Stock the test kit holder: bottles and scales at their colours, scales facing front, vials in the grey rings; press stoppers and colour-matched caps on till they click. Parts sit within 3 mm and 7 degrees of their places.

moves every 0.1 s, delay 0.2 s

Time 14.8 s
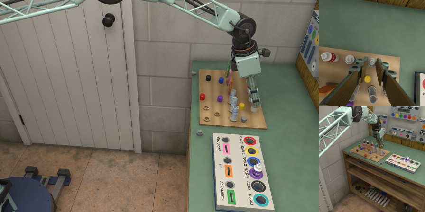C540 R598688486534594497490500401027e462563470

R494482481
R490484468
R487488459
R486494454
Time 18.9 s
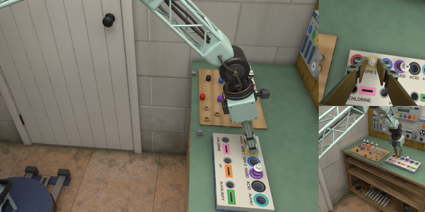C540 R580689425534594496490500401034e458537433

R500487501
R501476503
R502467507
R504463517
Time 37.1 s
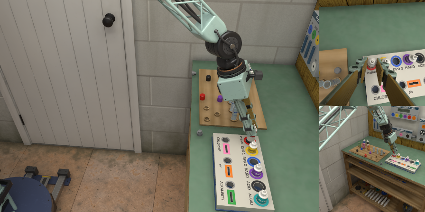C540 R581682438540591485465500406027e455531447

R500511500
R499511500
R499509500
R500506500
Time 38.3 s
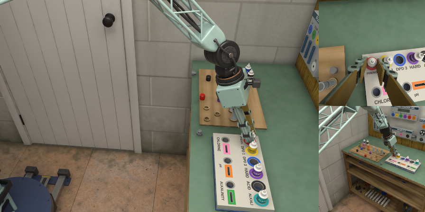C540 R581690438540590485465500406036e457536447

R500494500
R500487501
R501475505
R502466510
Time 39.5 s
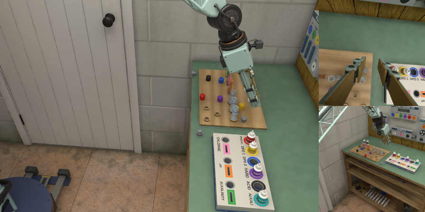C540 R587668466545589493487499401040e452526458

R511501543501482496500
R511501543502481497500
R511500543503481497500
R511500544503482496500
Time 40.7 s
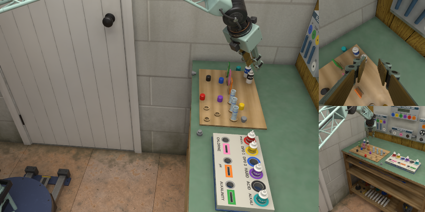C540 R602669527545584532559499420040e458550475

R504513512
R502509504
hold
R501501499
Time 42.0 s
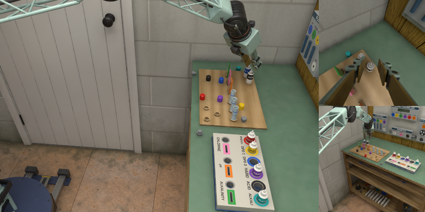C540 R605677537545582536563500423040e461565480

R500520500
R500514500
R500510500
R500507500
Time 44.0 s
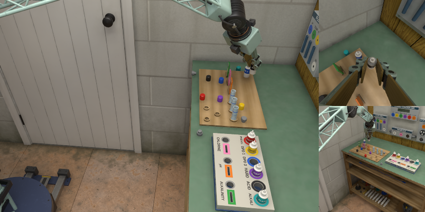C540 R603670529547581535561499421027e459553475

R491494453499518501500
R491498456498518501500
R491501459498518502500
R493501464498518502500
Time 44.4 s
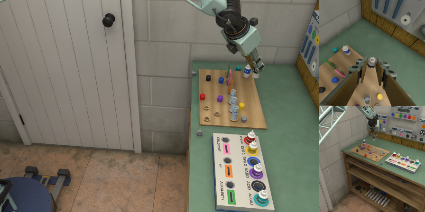C540 R600663509553581525542501409027e455536468

R494501469499516501500
R495500472499515500500
R495500472499515501500
R496501473498515501500
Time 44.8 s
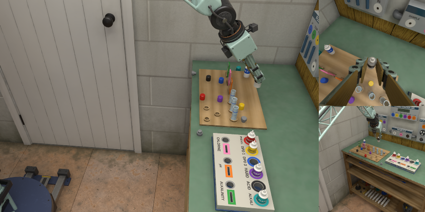C540 R597663493557582512518501402027e452528466

R495502472498516501500
R495500471499517500500
R495500469499518500500
R495500468499519500500
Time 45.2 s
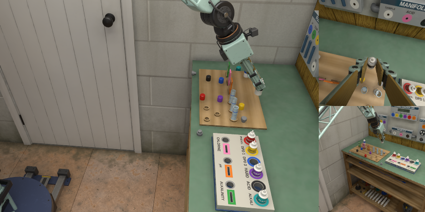C540 R594663480557582499496501400027e451526465

R495500468498519500500
R495501468498519501500
R494501467499519501500
R494501467499519500500
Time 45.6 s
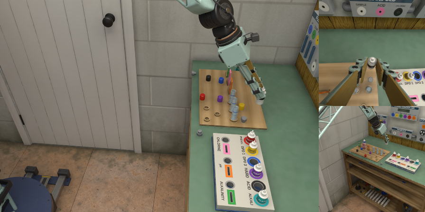C540 R592663466555582484470501405027e451525464

R495500467498519500500
R495500467498519500500
R494501466499519500500
R493500465499519500500
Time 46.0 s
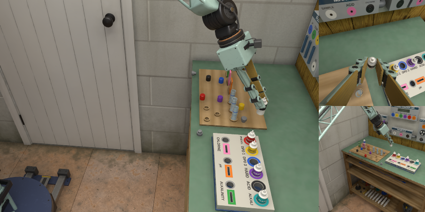C540 R589663452548582470445501416027e452527463

R494501465499519500500
R494501465498519500500
R493501463498519500500
R492501461499518500500
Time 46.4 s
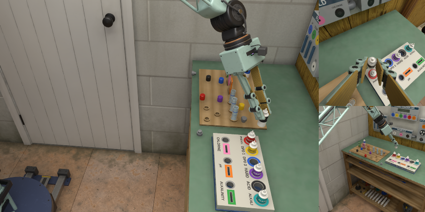C540 R586663437537583458424501435027e454532460

R492501458499518500500
R492502456499518500500
R491507452499518500500
R490511450499517500500
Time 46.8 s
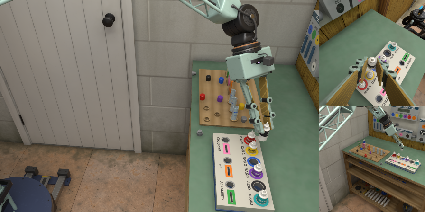C540 R583663420524583449409501458027e458539454

R491519454498512500500
R493527461498507500500
R495530473498503500500
R497529486
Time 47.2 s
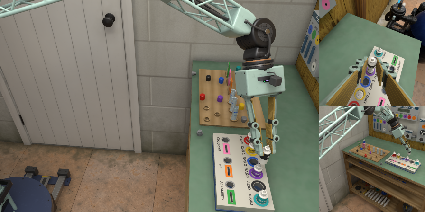C540 R579668399511583445402500481027e462550443

R500520495
R500512498
R500505500
hold
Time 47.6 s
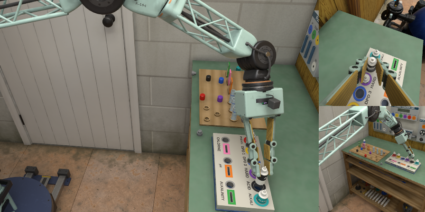C540 R577680391509582443401499484027e464558439

hold
hold
R499502499
R499505499
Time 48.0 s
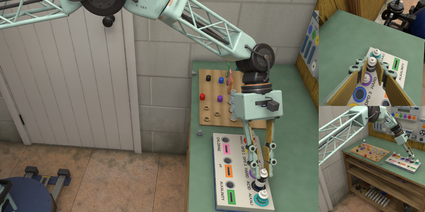C540 R577681391509582443401500484027e464559439

R499507500500500499500
R500508500
R500508500
R500509500
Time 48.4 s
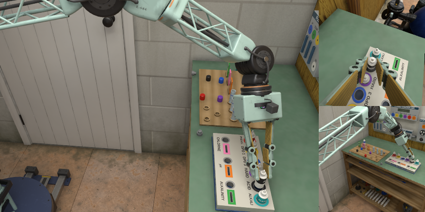C540 R577683390509582443401500484027e464559439

R500510500
R500511500
R500510500
R500506500
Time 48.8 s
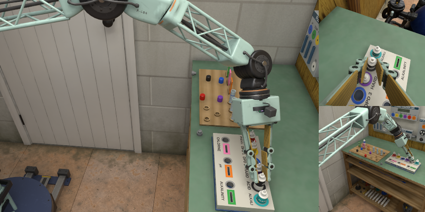C540 R577687390510582443401500484027e465562439

R500502500
hold
hold
R500501500500500500510
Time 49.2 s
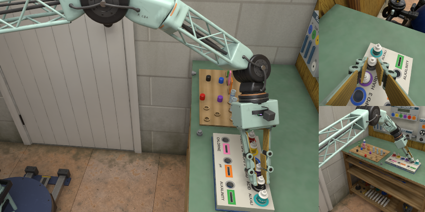C540 R577690390510582443401501484027e465564439

R500501500500500500507
hold
hold
R500496500
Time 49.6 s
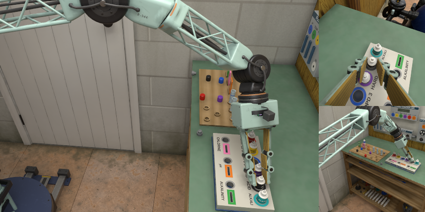C540 R577690390510582443401501484037e465564439

R500491500
R500483504
R501475510
R504472520500499501500
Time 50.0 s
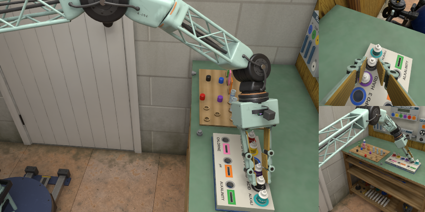C540 R577688390510582443401501484034e465563439

R506474533500497501500
R508482544500494500500
R508488549499491500500
R509493551500489500500
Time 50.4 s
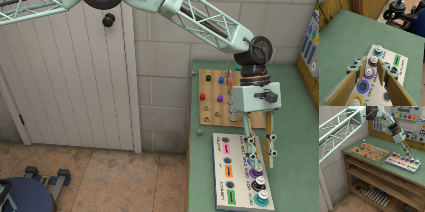C540 R578677399511582444402501481034e463555444

R509498551500488501500
R509500551500486500500
R509501552501484500500
R509499551501483500506
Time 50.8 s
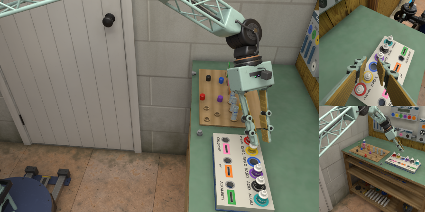C540 R582674421520582446406500466034e461550457

R509499551501483500500
R508500549501483500500
R509500548501482500500
R508500546502482500500
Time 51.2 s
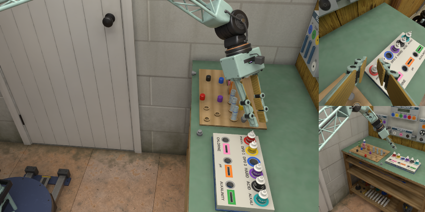C540 R586674444532581452417499444035e458545467

R508500546502482500500
R508499545501482500500
R508500545501482500500
R508500545502482500500
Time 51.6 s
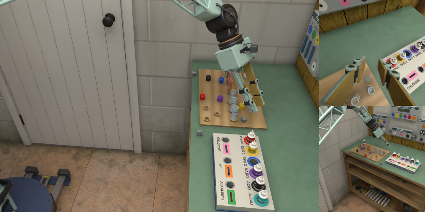C540 R589674465544581462435499424040e456542475

R508500545502482500500
R508500546502482500500
R509500548501482500500
R509500548501483500500
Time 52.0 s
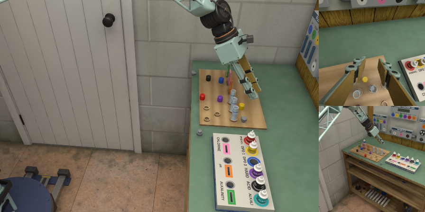C540 R593674485552582475457499410040e454540481

R509501550502483499500
R509500551502483499500
R509499551501483500500
R510500551501484500500
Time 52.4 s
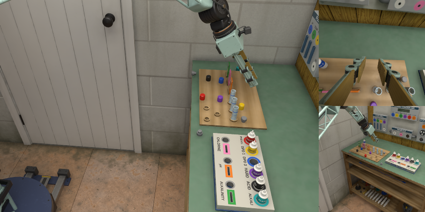C540 R596674507556582488482499402040e453543487

R510500552502486499500
R509502550502487499500
R509502548502489499500
R508502542502492499500
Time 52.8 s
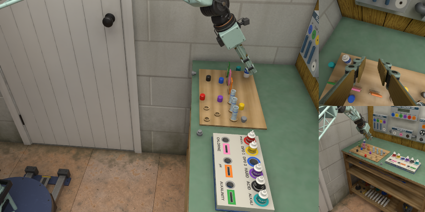C540 R600674530557582501504499400040e453551493

R506503532
R504504520
R503504512
R502502506
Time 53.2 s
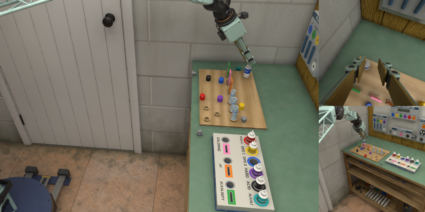C540 R603675548556583508515499401040e453562500

R501501502
hold
hold
hold
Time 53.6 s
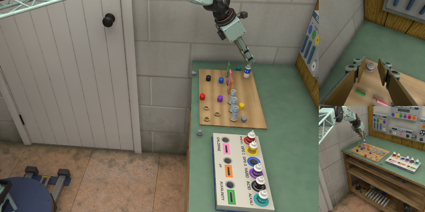C540 R604676551556582509516500401040e453566502

R500504499
R500510499
R500517500
R499521500
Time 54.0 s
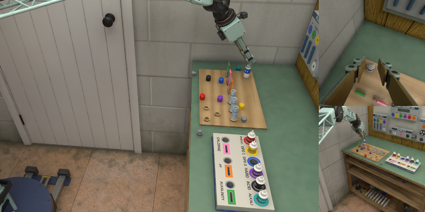C540 R604676551557582509516500401040e454566501

R500522500
R500517500
R500511500
R500507500
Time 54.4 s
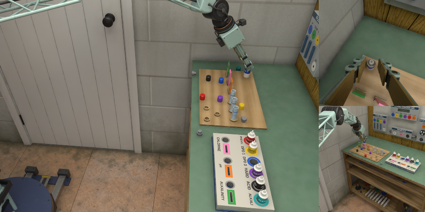C540 R604685551556582509516500401040e454572502

R500504500
R500503500
hold
hold
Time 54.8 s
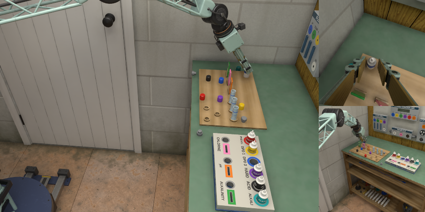C540 R604689551557582509516500401040e455574502

R500499500500500500484
hold
hold
hold
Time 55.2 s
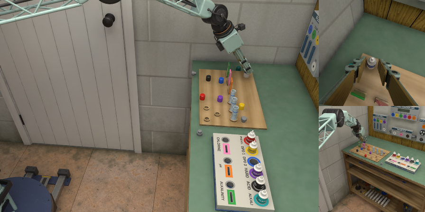C540 R604689551557582509516500401040e455574502

hold
R500495500
R500487500
R499474497
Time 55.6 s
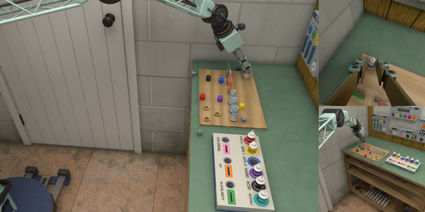C540 R604689551557582509516500401027e455574502

R498466492
R497461483500499501500
R495462474
R493468463500496502500
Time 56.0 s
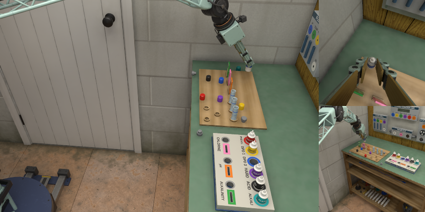C540 R603677549558581509516500401027e454565501

R492477455500494502500
R492487451500492502500
R491493450500490502500
R492498453500490502500
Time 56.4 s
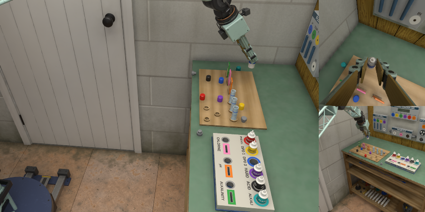C540 R600664532557581513522500403027e452544490

R493500456500490501500
R493501459500490501500
R493500460500490501500
R493500460500489501500
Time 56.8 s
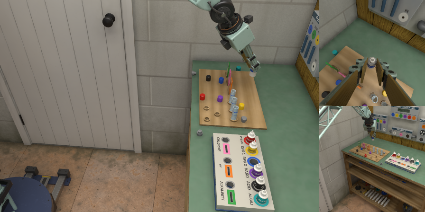C540 R597663512554581521537500407027e453534475

R493500458500488501500
R492500454500487501500
R491500450500486501500
R491501448500485501500
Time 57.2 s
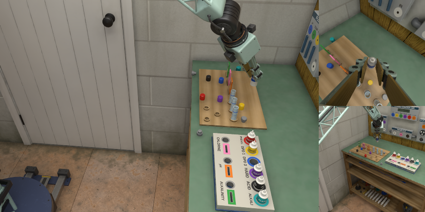C540 R594663494550582529552499414027e454530460

R491501447500484501500
R490500447500484501500
R491500447501485501500
R491501447501485501500
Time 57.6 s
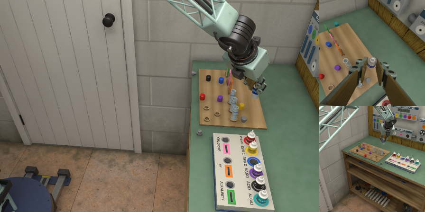C540 R590663471542582539569499428027e455530441

R490502446500486501500
R490502447500487500500
R491501447500488500500
R491503447500489500500
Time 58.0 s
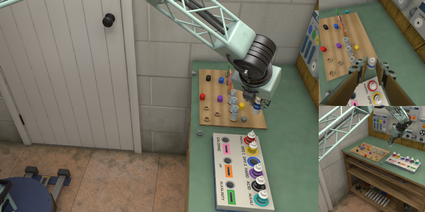C540 R586663448532582548583500445027e456536423

R491506448500490500500
R491511449500491500500
R492519454500493500500
R493528461500496500500
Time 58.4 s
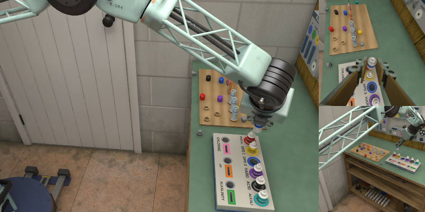C540 R582664425524582552591499459027e457545407

R496531473500499500500
R498529485
R499522494
R500513498
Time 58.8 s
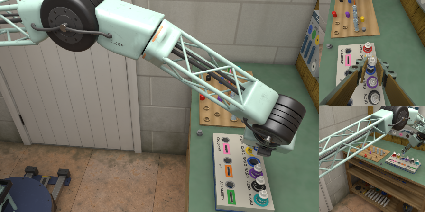C540 R579676410520582554594501465027e458560396

R500506500
R500501500
hold
hold
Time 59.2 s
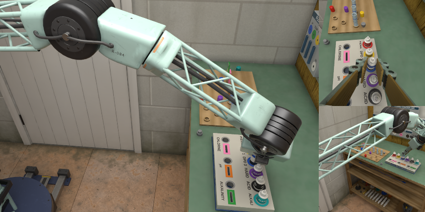C540 R579681409521582554593500464027e458564395

hold
R500502501
R500504501
R500507501
R500507500
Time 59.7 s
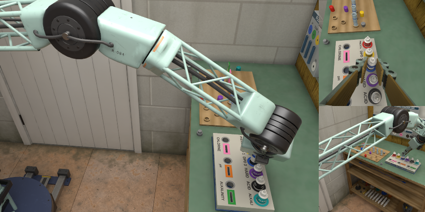C540 R579681409521582553593500464027e458564395

R500509500
R500510500
R500511500
R500511500
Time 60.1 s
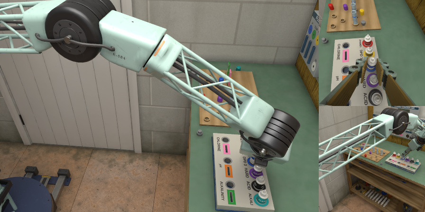C540 R579685409520582553593500464027e459566395

R500509500
R500506500
hold
R500501500
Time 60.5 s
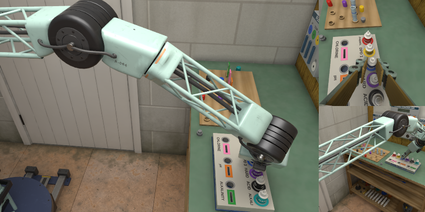C540 R579689409520582554593500464027e459570395

R500501500500500500500
hold
R500501500500500500510
R500501500500500500507
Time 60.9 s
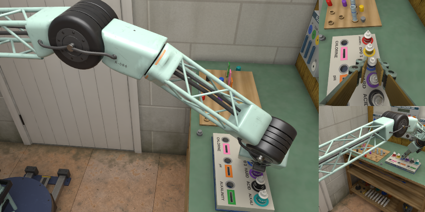C540 R579690409521582554593500464027e459570394

hold
hold
R500499500
R500494500
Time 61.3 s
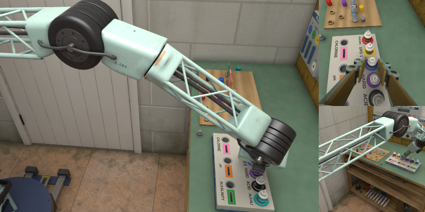C540 R579690409521582554593500464037e459570394

R500487501
R500475504
R500466510500500501500
R500464522499502502500
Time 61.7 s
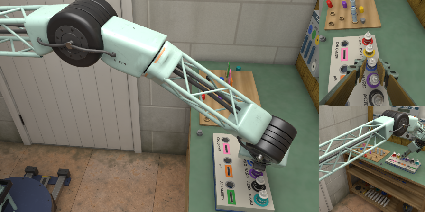C540 R579687409521582554593499464034e459568394

R500468533498504503500
R500476544497508506500
R499484549496512508500
R500491550496514508500
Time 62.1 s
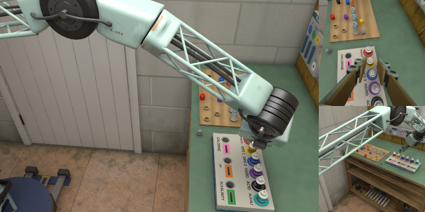C540 R579673418522582552592501461034e458553401

R500495547496515508510
R500499543496515507500
R500500541496516506500
R500499539495516506500
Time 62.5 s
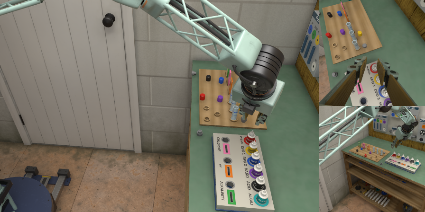C540 R579668439522587543581508442034e457539418

R500500538495516506500
R500500538496517505500
R500500537496517505500
R500500537496517504500
